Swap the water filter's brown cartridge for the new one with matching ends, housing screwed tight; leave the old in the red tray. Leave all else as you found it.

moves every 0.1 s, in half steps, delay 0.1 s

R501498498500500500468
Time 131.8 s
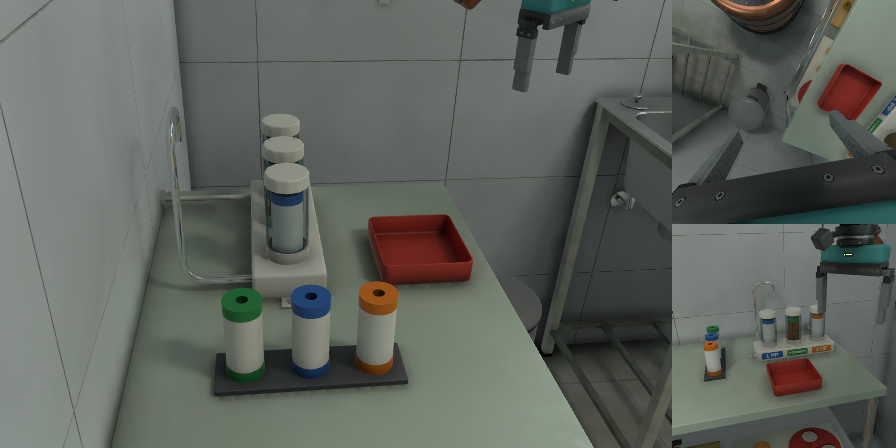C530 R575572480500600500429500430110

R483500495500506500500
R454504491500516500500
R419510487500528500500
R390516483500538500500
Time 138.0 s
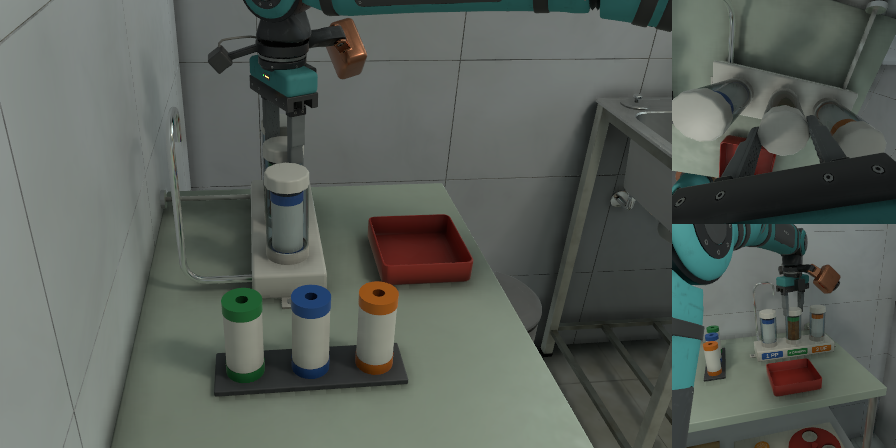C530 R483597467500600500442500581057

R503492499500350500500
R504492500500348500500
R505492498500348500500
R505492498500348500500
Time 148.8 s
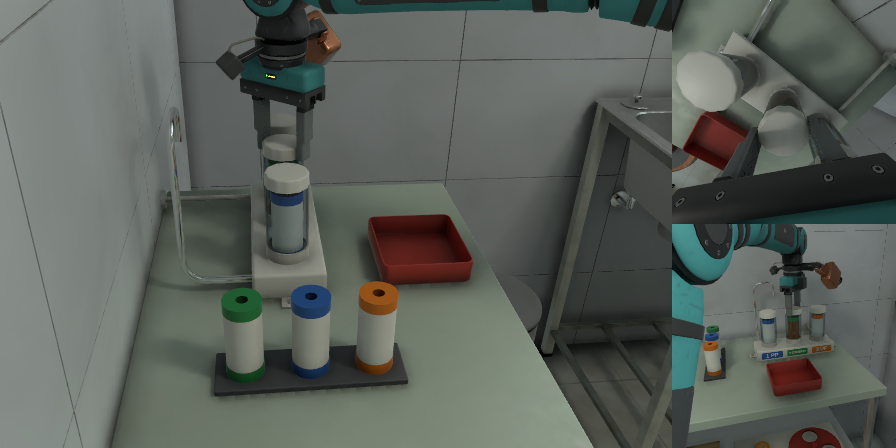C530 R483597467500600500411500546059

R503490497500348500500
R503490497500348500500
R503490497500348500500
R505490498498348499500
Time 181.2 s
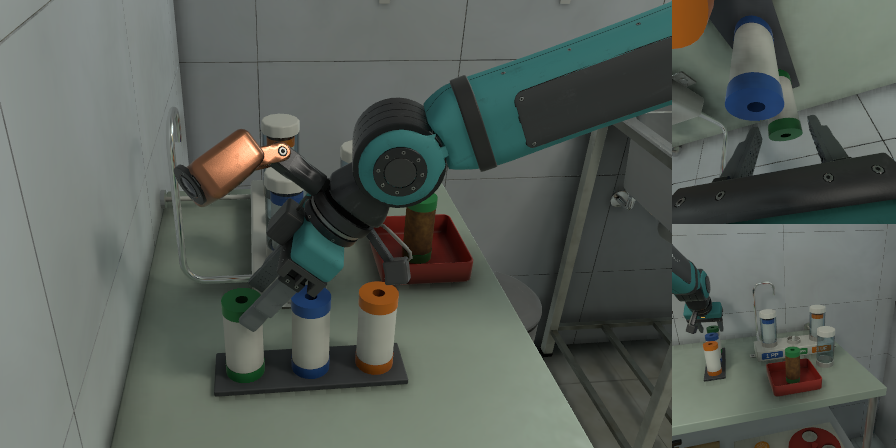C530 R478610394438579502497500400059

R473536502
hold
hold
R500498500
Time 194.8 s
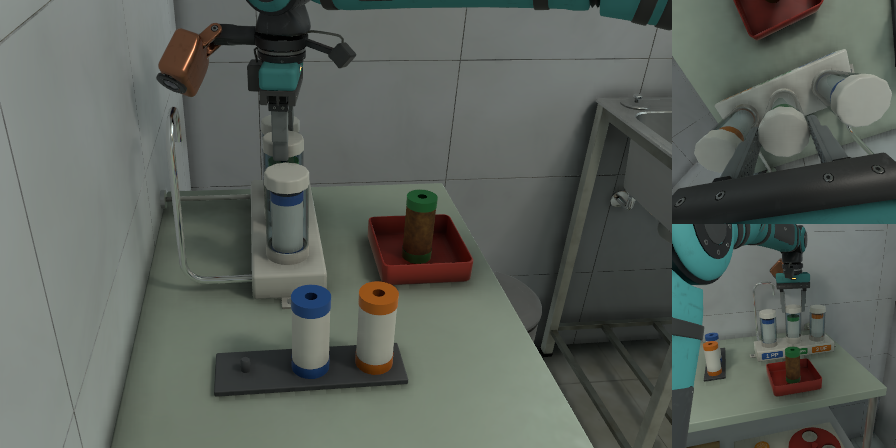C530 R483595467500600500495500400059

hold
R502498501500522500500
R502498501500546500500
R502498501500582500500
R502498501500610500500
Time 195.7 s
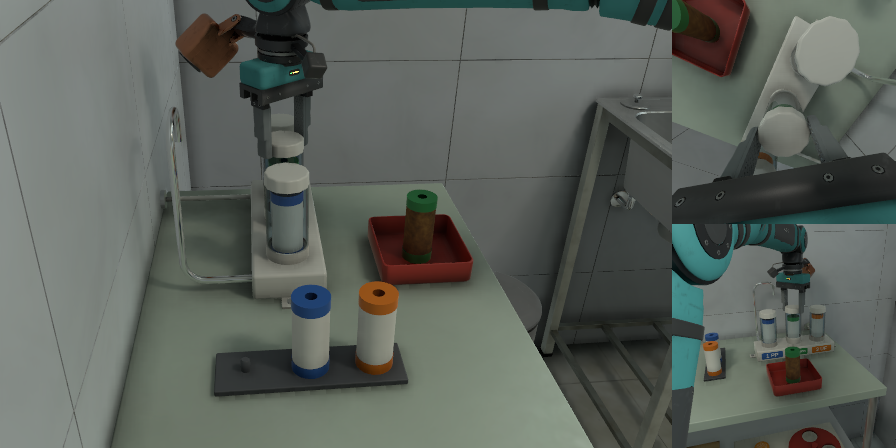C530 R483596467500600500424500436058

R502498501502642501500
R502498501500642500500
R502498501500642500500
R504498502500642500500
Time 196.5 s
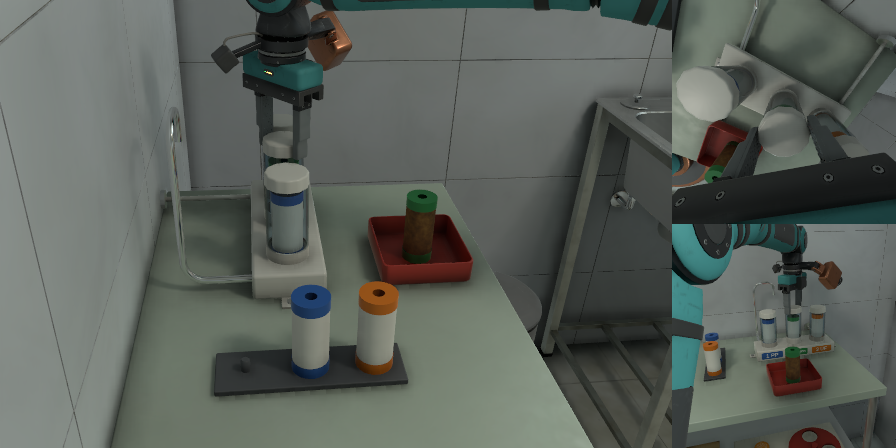C530 R483596467500600500426500568058

R504498500500642500500
R504498500500634500500
R504498500500598500500
R504498500500558500500
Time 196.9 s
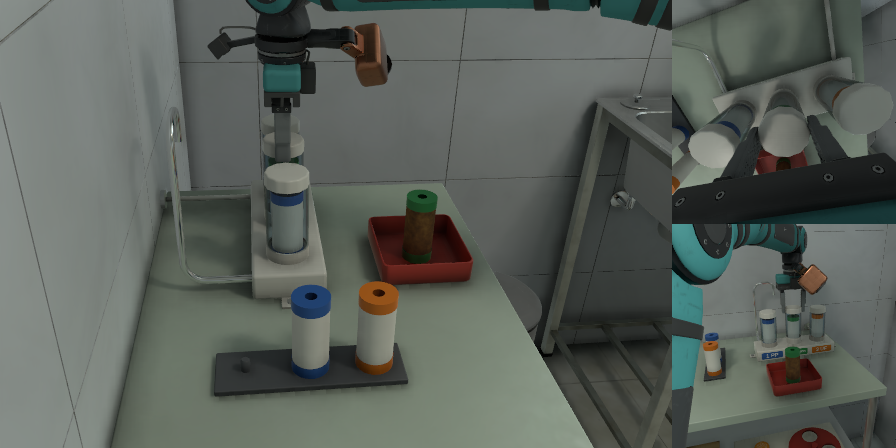C530 R483596467500600500494500600058

hold
hold
hold
hold
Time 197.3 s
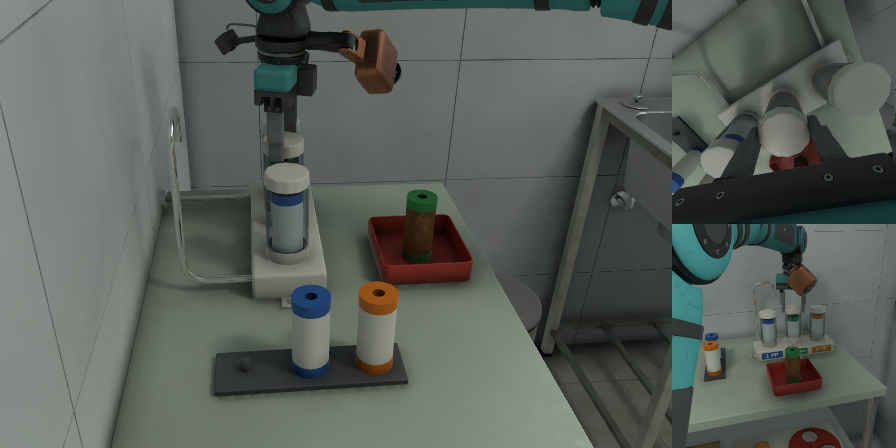C530 R483596467499600500519500598058

R504498500500498500510
hold
hold
hold
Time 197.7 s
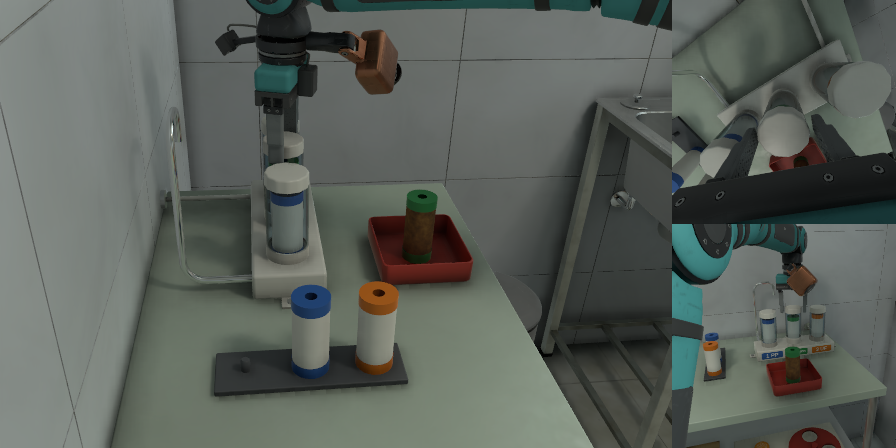C530 R483596467500600500519500598068

R503496499500492500500
R503496499500454500500
R503496499500410500500
R502496501500374500500
R502496501500358500500
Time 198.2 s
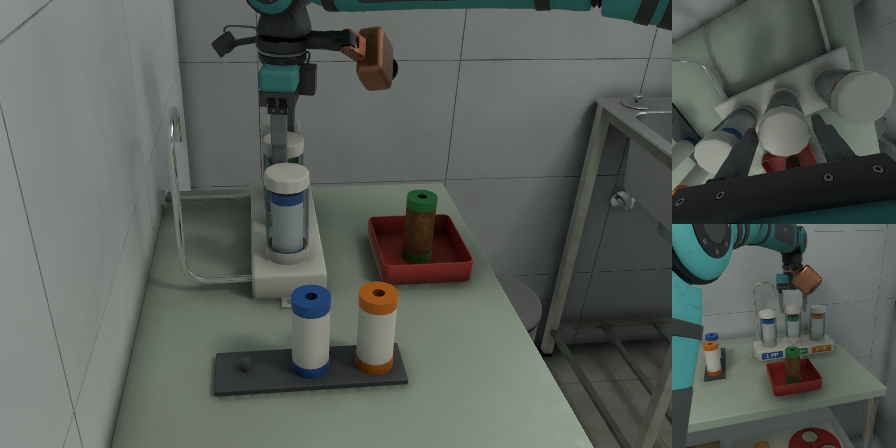C530 R483596467500600500500500600068

R502496501500352500500
R503496499500350500500
R503498499502350501500
R503498499502350501500
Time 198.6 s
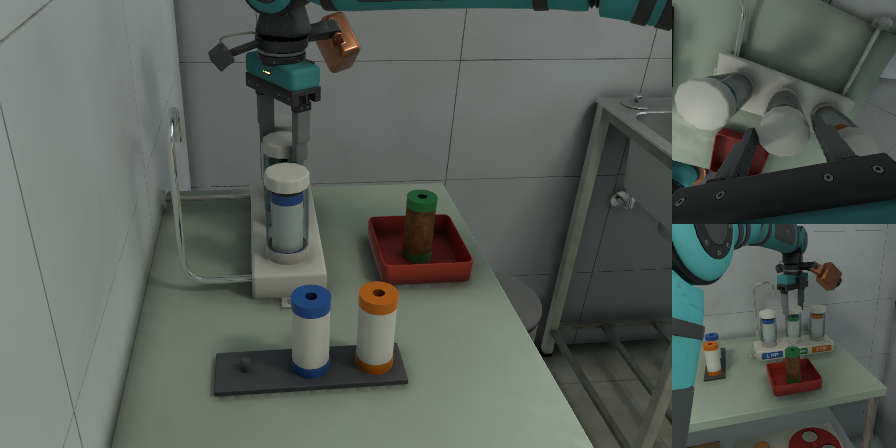C530 R483596467500600499429501571068

R503498499502348501500
R502496501500348500500
R502496501500348500500
R502496501499350502500
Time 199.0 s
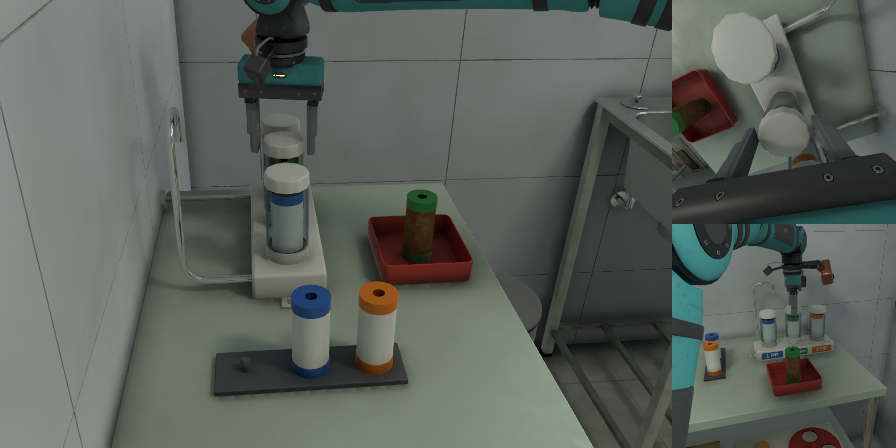C530 R483596467501600500400501496068

R503496499499350502500
R504496500499354502500
R504496500500372500500
R504498502500394500500
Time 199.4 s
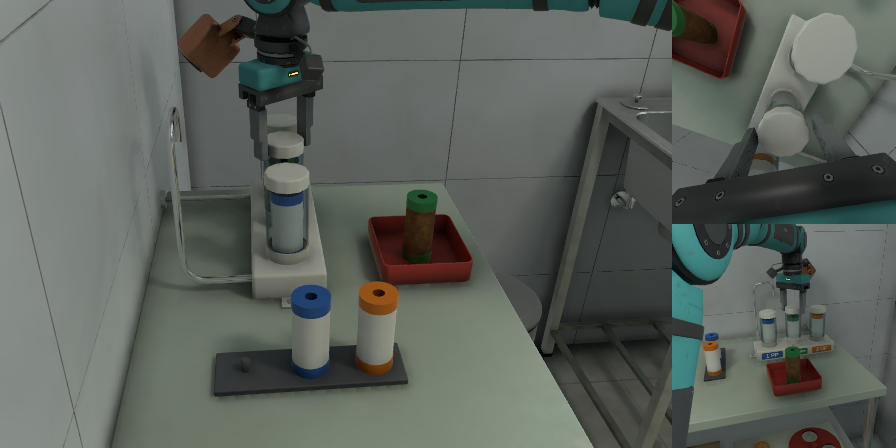C530 R483596467500600500427500431068

R502498501500412500500
R502498501498424499500
R503496499498446499500
hold
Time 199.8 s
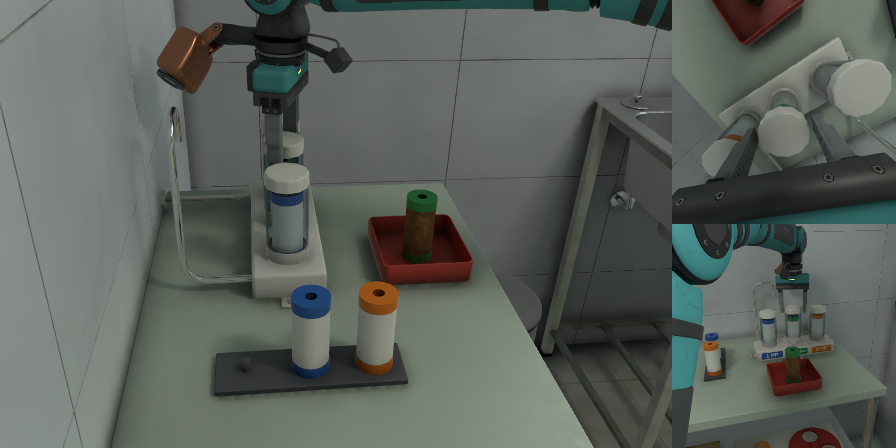C530 R483596467500600501483501401068

R503496499499488502500
R502496501499496502460
R502496501499500502460
R503496499500500500460
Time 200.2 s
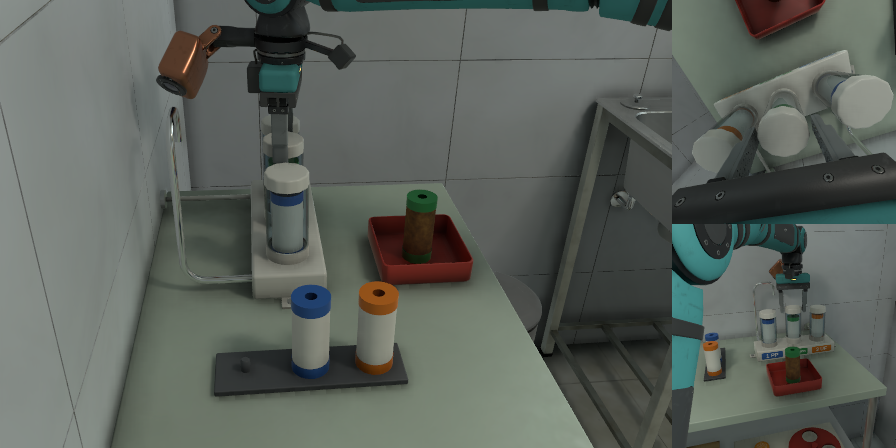C530 R483596467500600500497500400059

R503496499500500500490
R503496499500508500490
R503498499500546500490
R503498499500590500500
R503498499500626500500
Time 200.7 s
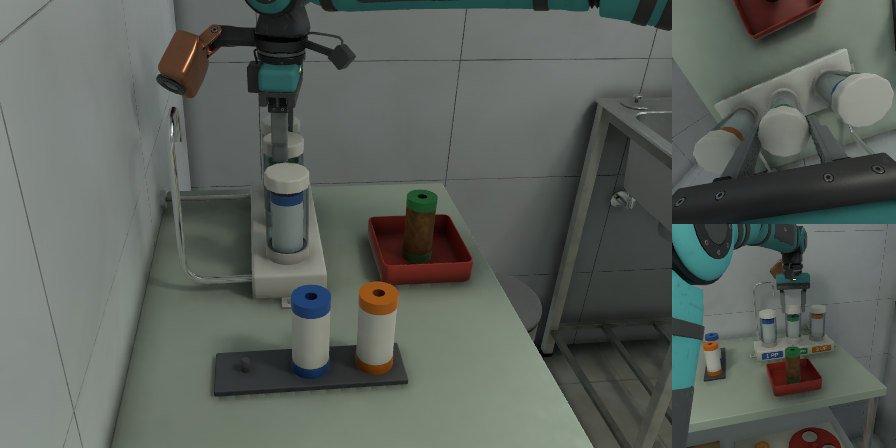C530 R483596467500600500491500400059

R503498499500642500500
R503498499500648500500
R503498499500650500500
R503498499500652500500
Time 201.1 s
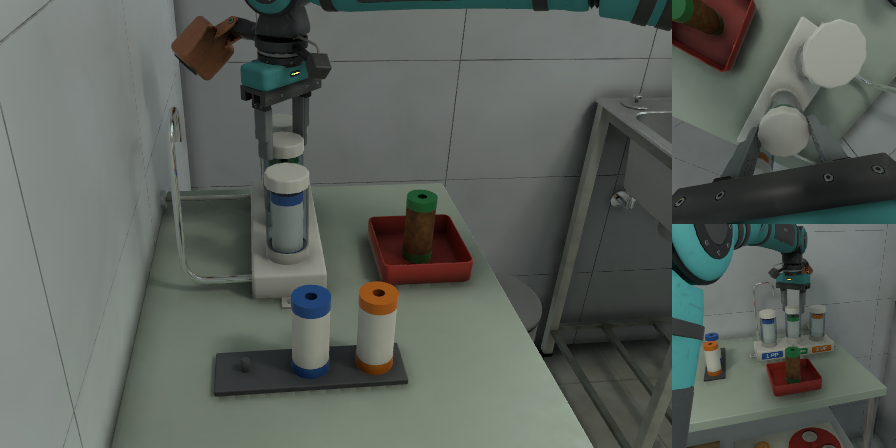C530 R483596467500600500428500431059

R503498499500652500500
R503498499500652500500
R503498499500652500500
R503498499500652500500
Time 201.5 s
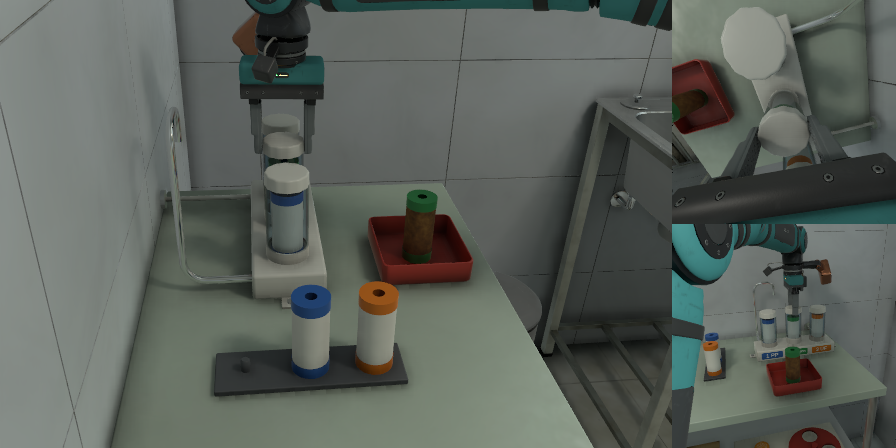C530 R483596467500600500400500506059

R503498499500650500500
R503498499500650500500
R503498499500650500500
R503498499500652500500
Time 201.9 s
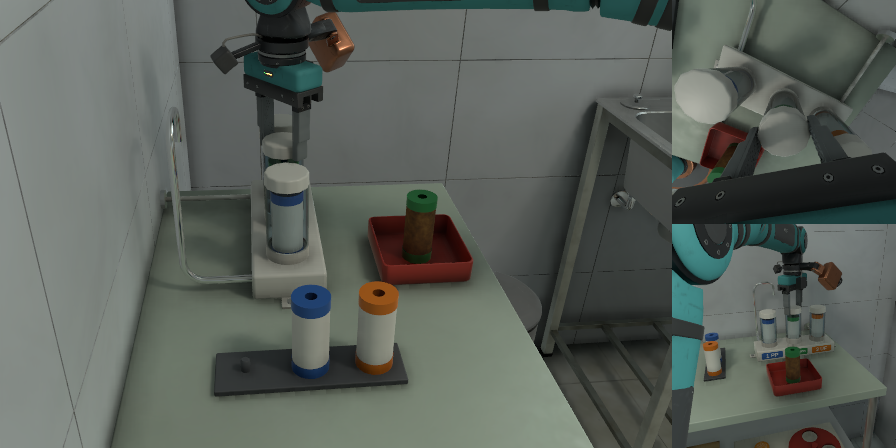C530 R483596467500600500436500577059

R503498499500644500500
R503498499500606500500
hold
hold
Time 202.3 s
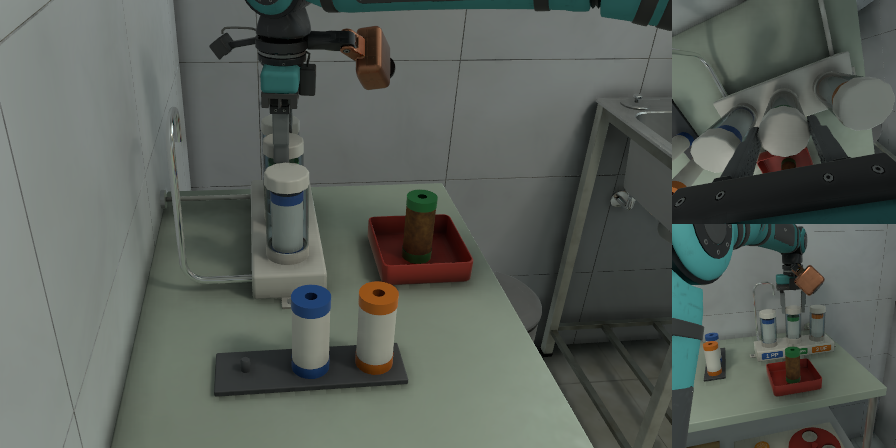C530 R483596467500600500508500600059

hold
hold
hold
R503496499500500500510
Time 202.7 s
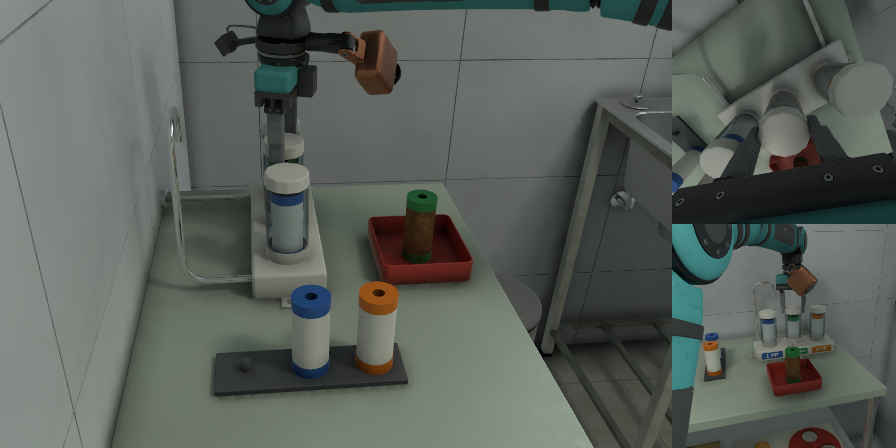C530 R483596467500600500519500598059

hold
hold
hold
R504498502500492500500
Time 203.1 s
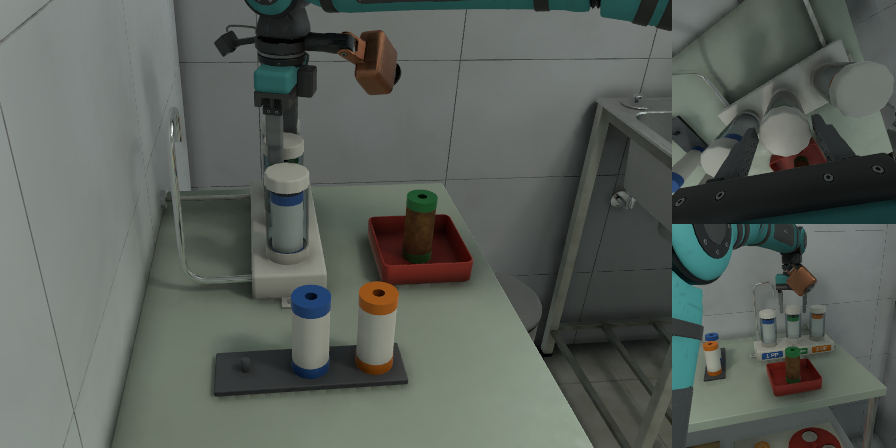C530 R483596467500600500519500598069

R504498502500454500500
R504498502500410500500
R502496501500374500500
R503496499500358500500
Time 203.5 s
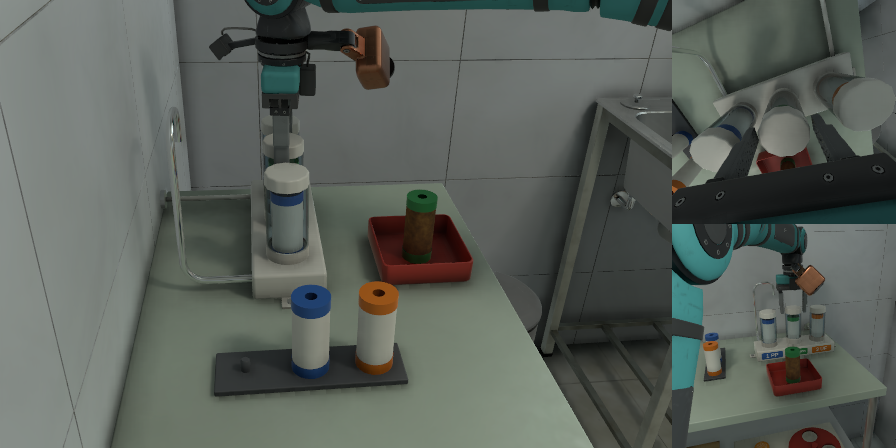C530 R483596467500600500491500600069

R503496499500352500500
R503496499500350500500
R502496501502350501500
R502498501501348503500
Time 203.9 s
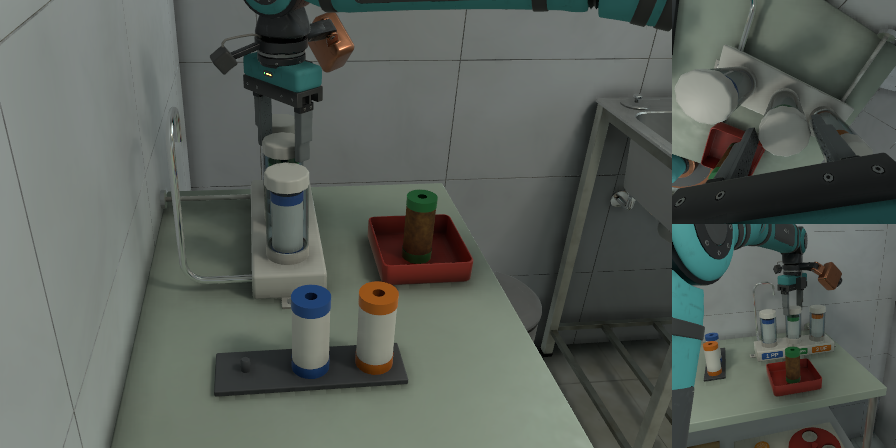C530 R483596467501600500422501563069

R502498501499348502500
R503498499500348500500
R503496499500350500500
R503496499499350502500
